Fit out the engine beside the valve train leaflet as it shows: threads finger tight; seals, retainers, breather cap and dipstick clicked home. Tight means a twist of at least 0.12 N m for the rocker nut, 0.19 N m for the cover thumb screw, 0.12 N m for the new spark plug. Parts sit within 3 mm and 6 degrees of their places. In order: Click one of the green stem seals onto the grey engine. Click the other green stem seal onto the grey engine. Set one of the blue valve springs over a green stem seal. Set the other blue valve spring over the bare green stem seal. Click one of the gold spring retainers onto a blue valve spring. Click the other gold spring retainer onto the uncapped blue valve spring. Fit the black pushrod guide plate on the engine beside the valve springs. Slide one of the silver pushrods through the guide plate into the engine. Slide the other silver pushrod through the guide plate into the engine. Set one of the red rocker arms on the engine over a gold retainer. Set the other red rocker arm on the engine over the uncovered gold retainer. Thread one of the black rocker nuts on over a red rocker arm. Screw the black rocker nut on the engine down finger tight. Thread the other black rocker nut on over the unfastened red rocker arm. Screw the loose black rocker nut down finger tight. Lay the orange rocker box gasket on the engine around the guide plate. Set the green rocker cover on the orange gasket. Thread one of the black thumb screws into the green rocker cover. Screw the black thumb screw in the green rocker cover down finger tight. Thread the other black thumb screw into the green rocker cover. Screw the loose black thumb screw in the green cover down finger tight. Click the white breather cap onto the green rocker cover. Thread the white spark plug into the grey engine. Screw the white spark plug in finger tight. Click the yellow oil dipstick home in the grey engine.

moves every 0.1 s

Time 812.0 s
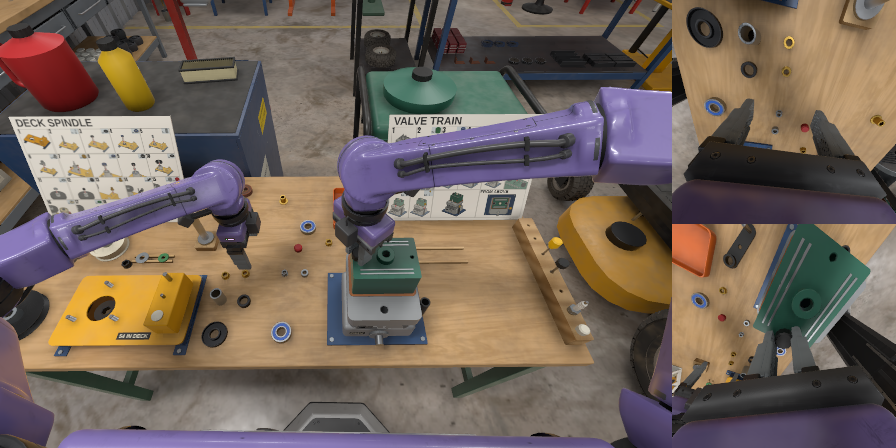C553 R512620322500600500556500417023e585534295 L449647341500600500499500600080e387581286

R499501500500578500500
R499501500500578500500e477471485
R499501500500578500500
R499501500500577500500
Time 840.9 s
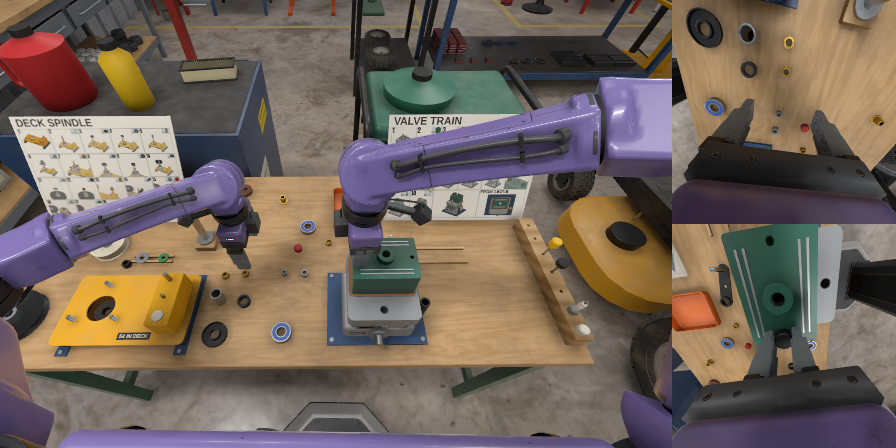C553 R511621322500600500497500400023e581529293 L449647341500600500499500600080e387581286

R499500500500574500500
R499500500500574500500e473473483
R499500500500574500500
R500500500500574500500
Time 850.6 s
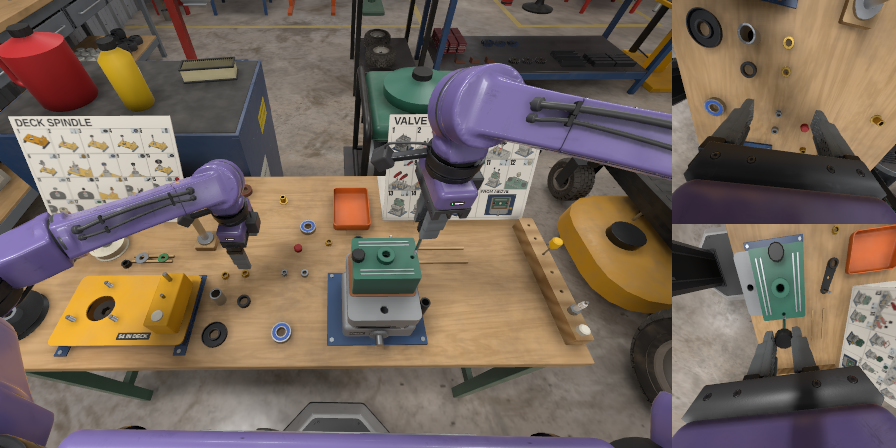C553 R538598322500600500492500600024e612545283 L449647341500600500499500600080e387581286

hold
hold
hold
hold
R499502501
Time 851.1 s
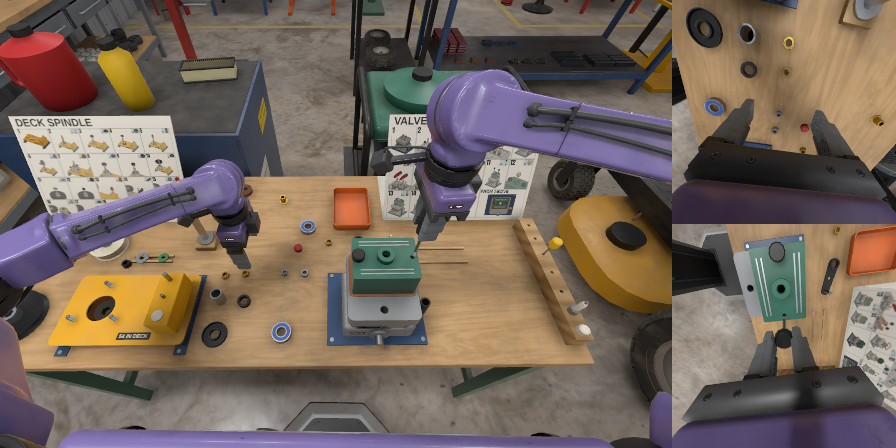C553 R538599322500600500491500600024e612546284 L449647341500600500499500600080e387581286

R498503501
R498505501
R499506500
R499506500
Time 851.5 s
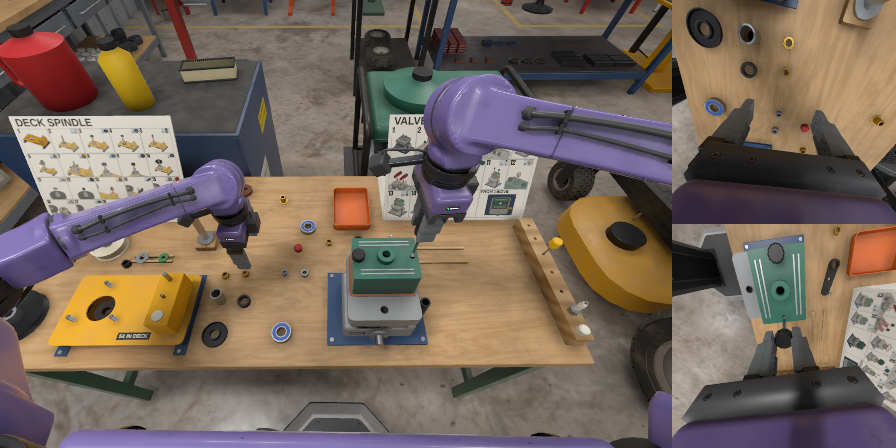C553 R537601322500600500491500600024e612546284 L449647341500600500499500600080e387581286

R500506500
R500504500
hold
hold
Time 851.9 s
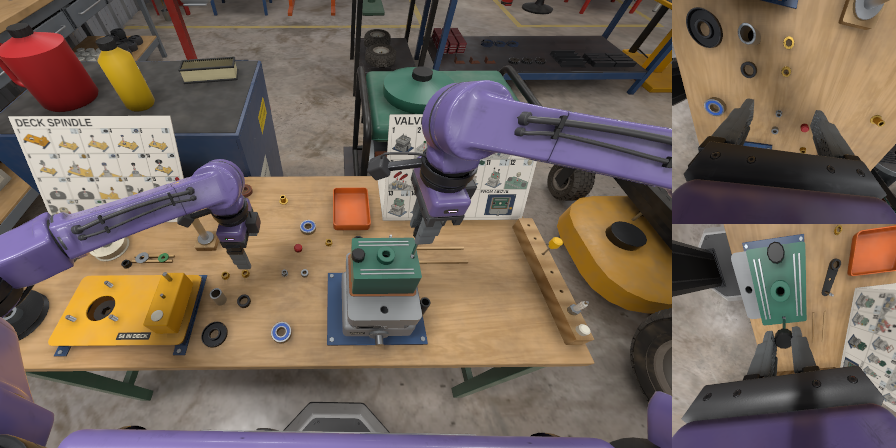C553 R537602322500600500491500600024e612547284 L449647341500600500499500600080e387581286

hold
R500509500e503509502
R500520500e503515504
R501531500e503522506
R501538500e504525506
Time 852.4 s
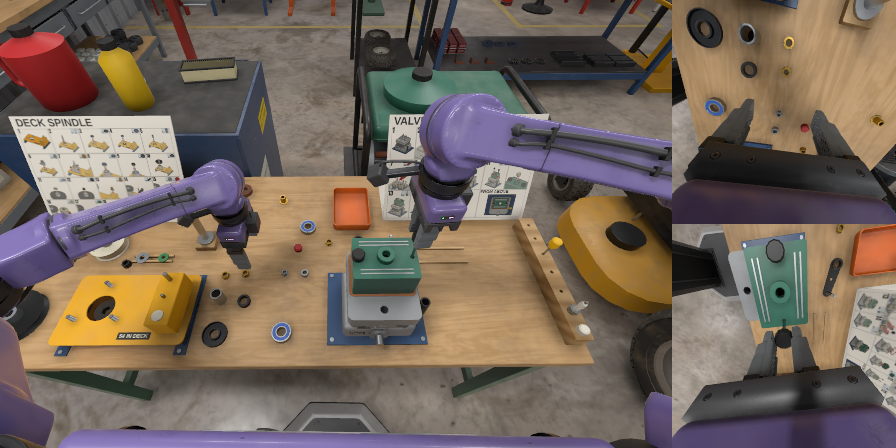C553 R537607323500600500491500600024e612551286 L449647341500600500499500600080e387581286

R501538500e504525505
R500534500e504523504
R500525500
R500516500500504501500
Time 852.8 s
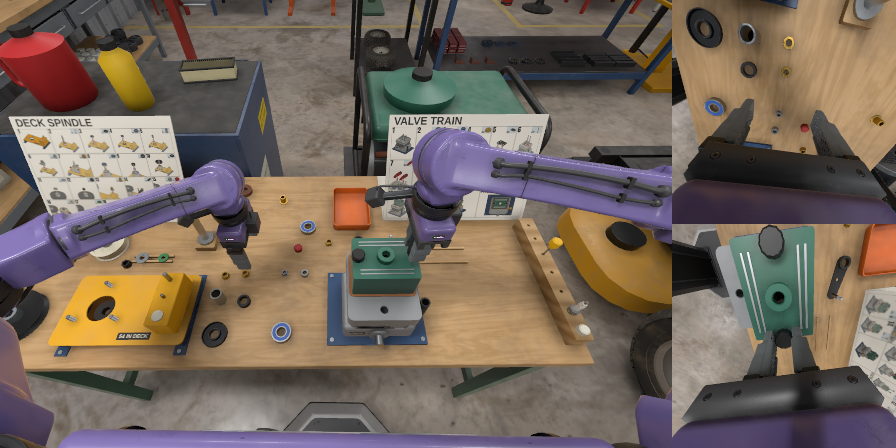C553 R537618323500600500491500600024e613558287 L449647341500600500499500600080e387581286

R500508500500523501500
R500503500500546500500e499492499
R500502500500564500500
R500502500500573500500
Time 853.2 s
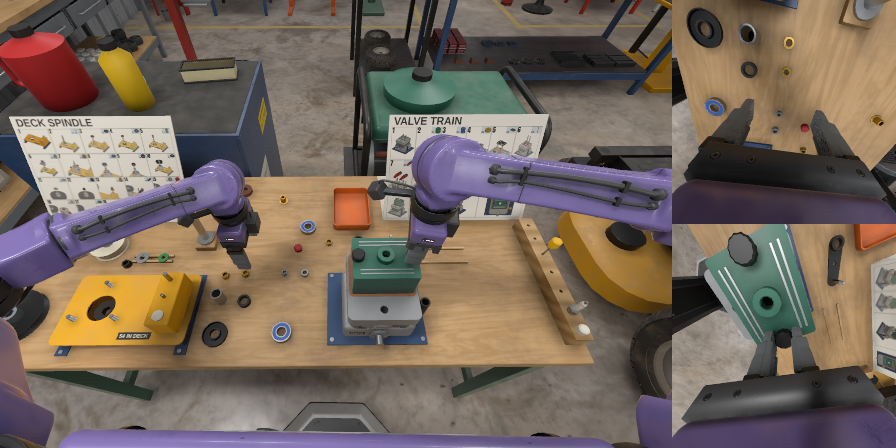C553 R537620323500600500528500596024e613557287 L449647341500600500499500600080e387581286

R500502500500576500500e496482498
R500502500500577500500
R500501500500578500500
R500501500500578500500e494480497
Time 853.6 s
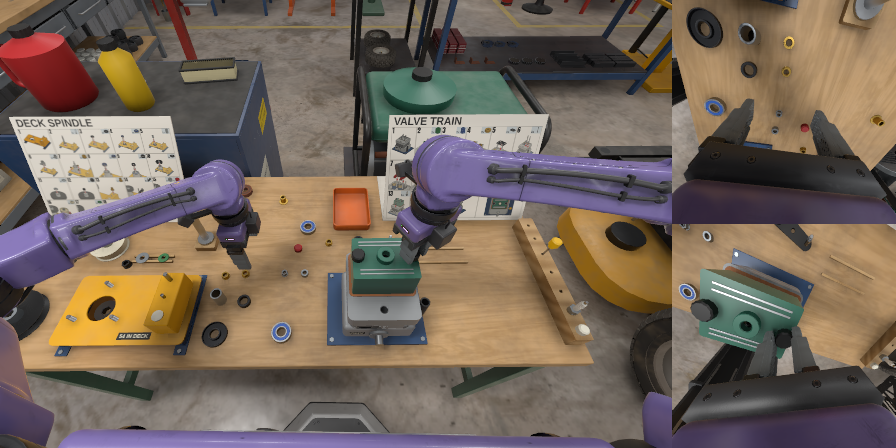C553 R537620323500600500589500545024e612551286 L449647341500600500499500600080e387581286

R500501500500578500500
R500501499500578500500
R499501499500578500500e491478496
R499501499499577500500
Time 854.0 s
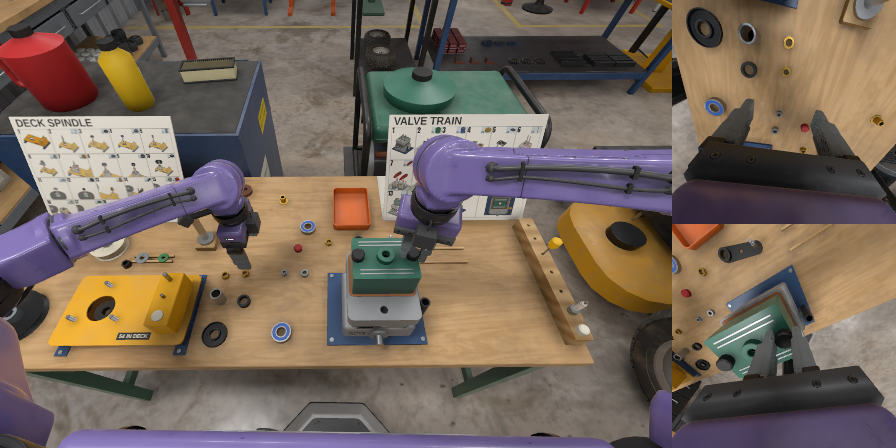C553 R537620323500600500593500463024e609543285 L449647341500600500499500600080e387581286

R499501500499577500500
R499501500500577501500e488476495
R499501500500578500500
R499501500500578500500e485475494
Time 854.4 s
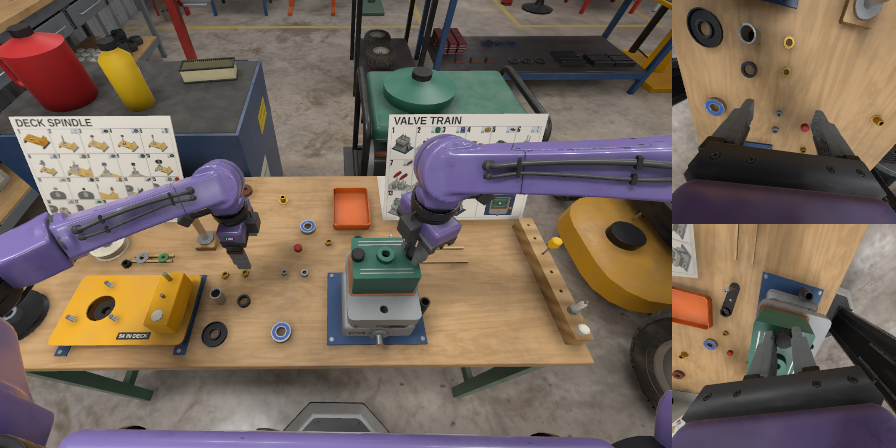C553 R537620323500600500535500406024e606536283 L449647341500600500499500600080e387581287

R499501500500578500500
R499501500500578500500
R499501500500577500500e478472492
R499501500500577501500
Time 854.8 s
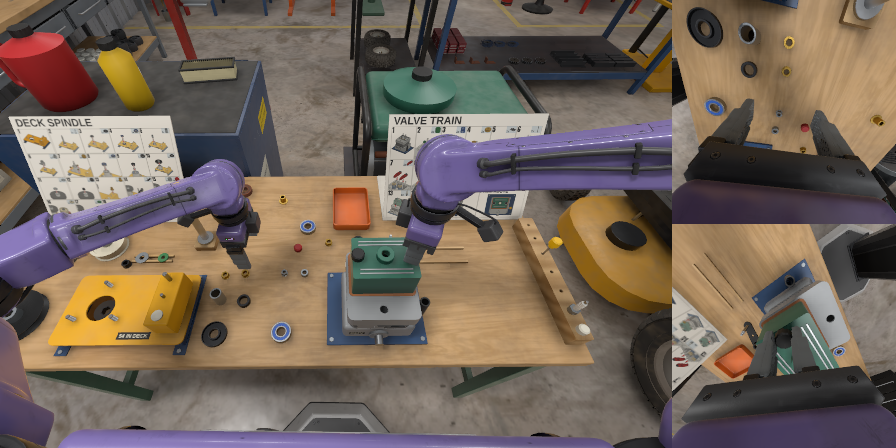C553 R537619323500600500454500411024e599527281 L449647341500600500499500600080e387581286

R499501501500577501500
R499501501500578500500e469472490
R499501501500578500500
R499501501500578500500
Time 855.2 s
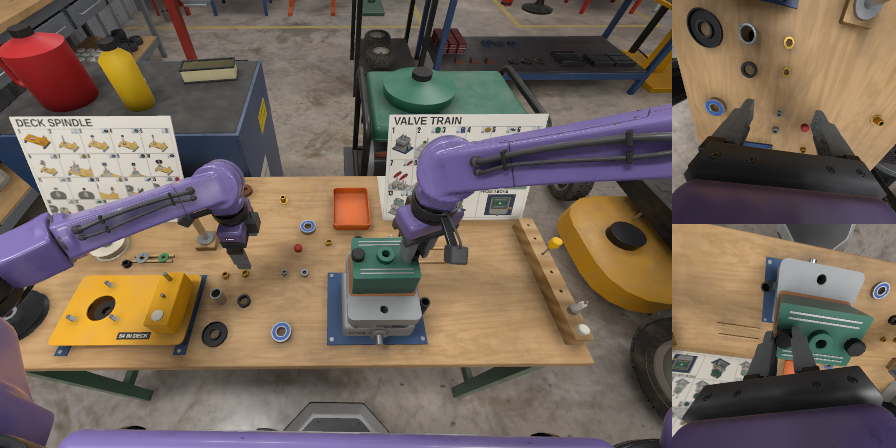C553 R537620323500600500403500475024e591518278 L449647341500600500499500600080e387581287

R499501501500577500500e461475488
R499501501500574500500
R499501501500554500500
R500501501500532500500
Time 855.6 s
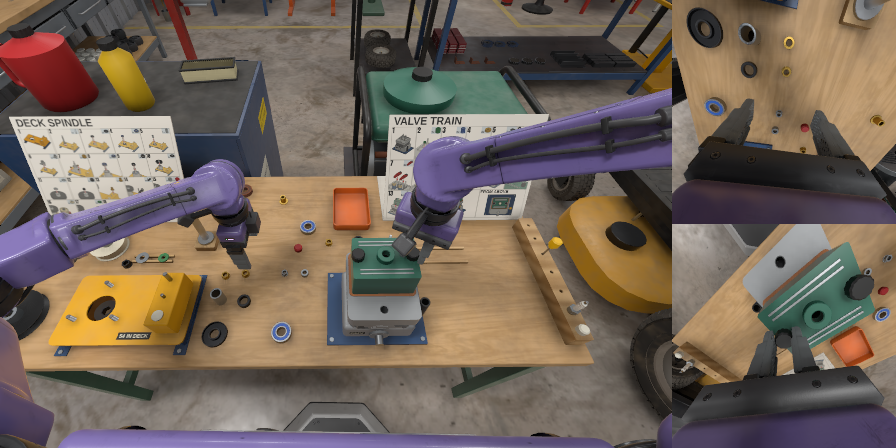C553 R537620323500600500414500551024e579511274 L449647341500600500499500600080e387581286

hold
hold
hold
hold
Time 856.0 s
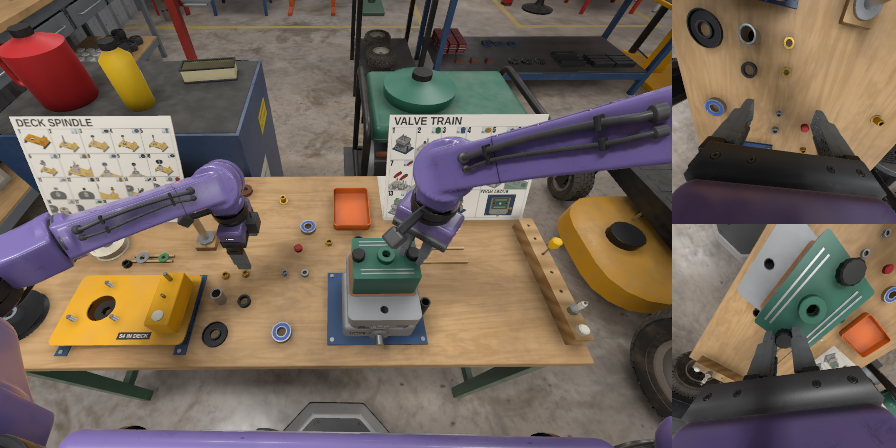C553 R538620323500600500421500561024e577510273 L449647341500600500499500600080e387581286

R500501501500499500510
hold
hold
hold
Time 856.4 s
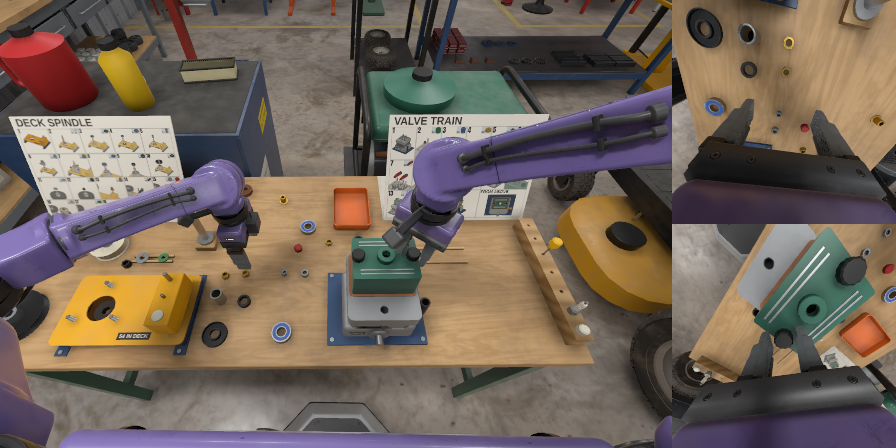C553 R537620323500600500420500561034e577510273 L449647341500600500499500600080e387581286

R499499500500496500500
R499499499500477500500e515507504
R500500499500454500500
R500500500500435500500
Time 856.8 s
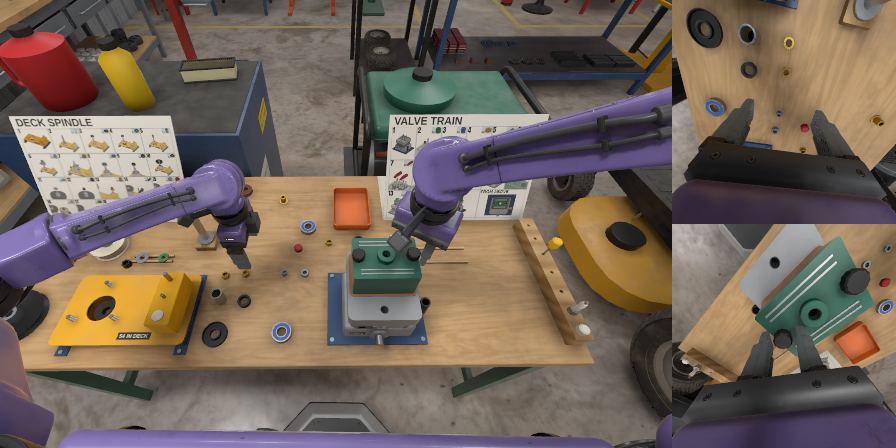C553 R537620323500600500410500544034e581512274 L449647341500600500499500600080e387581286

R501501500500427500500e539524513
R501500501500424500500
R501500500500424500500
R500500500500423500500e534530512
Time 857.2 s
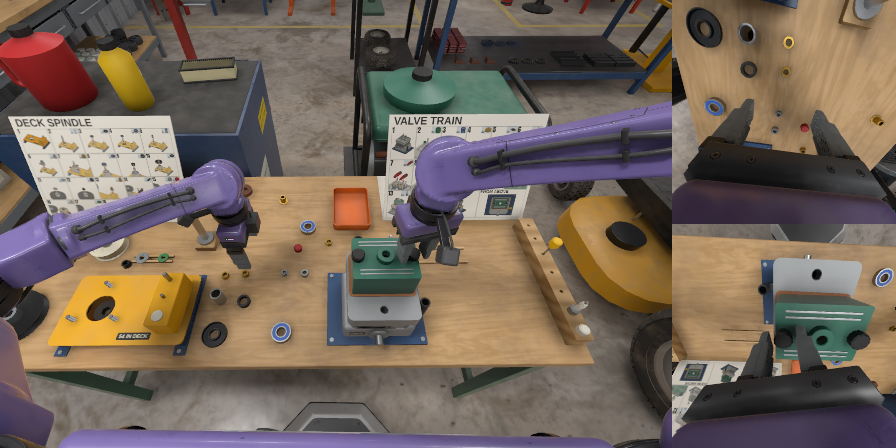C553 R537620322500600500406500466034e592519278 L449647341500600500499500600080e387581286

R500500500500423500500
R500500501500423500500
R501500501501423500500e525530509
R501500500500423500500
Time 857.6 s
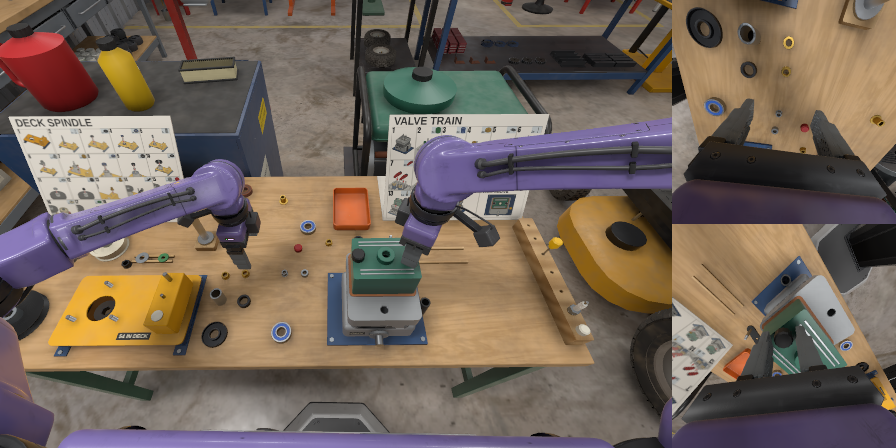C553 R537620322500600500462500408034e601528281 L449647341500600500499500600080e387581286

R500500500500423500500
R500500500500423500500e517529507
R500500500500423500500
R500500500500423501500
